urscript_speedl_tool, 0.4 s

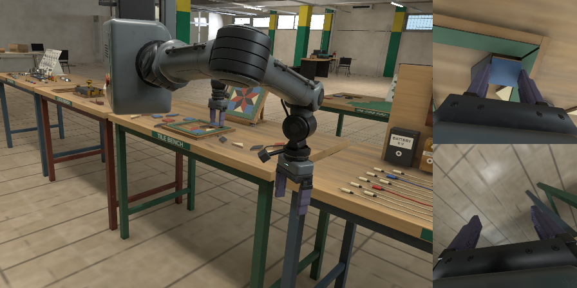R 217 405 810, 0 100 0, -36 0 93, 94. L 22 413 1702, 1 100 0, 71 -1 -70, 52. Base. Camera 460, 1 30 95, 100 -5 0

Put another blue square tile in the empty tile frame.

speedl(in_tool([0.000, 0.000, 0.000, 0.00, 0.00, 0.00]), a=5) # right
rq_move(0) # right
speedl(in_tool([0.001, -0.002, 0.005, 0.00, 0.00, 0.00]), a=5) # left
rq_move(139) # left
set_base([0.000, 0.000, 0.000])
